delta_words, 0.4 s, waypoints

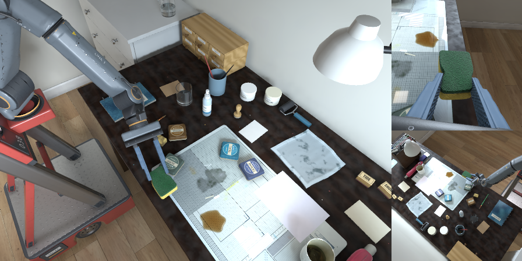R -136 791 428, 35 60 -72, -90 0 -44, 50. Camera 876, -1 79 61, 100 1 0

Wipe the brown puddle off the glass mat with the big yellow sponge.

R right 70 down 10 near 90 tipaway 0 close 8
